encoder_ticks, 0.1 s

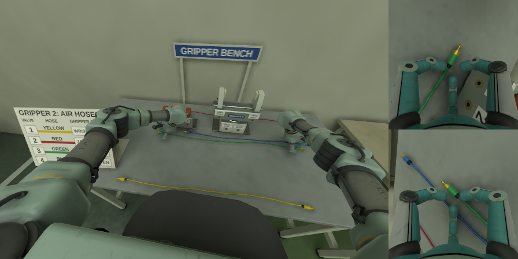R joints 71 29 -89 36 79 -94 -45, 628 -499 16, 1 -58 -82, 0 82 -58, 28, tips 0 -21 132, 19 11 133, -19 11 133. L joints 75 23 -102 68 85 -104 -24, 625 287 16, 21 53 -82, 30 76 57, 28, tips 0 22 133, 19 -11 133, -19 -11 133. Torso joints 406. Base. Camera 107 12 621, 68 10 -73, 15 -99 0
2855,2376,1034,2456,2951,978,1534,28,0,-21,132,19,11,133,-19,11,133,2904,2313,893,2827,3014,860,1774,28,0,22,133,19,-11,133,-19,-11,133,406,0,0,2048

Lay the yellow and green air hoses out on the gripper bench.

2845,2359,1034,2411,2938,1013,1505,28,0,-21,132,19,11,133,-19,11,133,2892,2309,892,2814,2994,878,1763,28,0,22,132,20,-12,133,-19,-11,132,406,0,0,2048
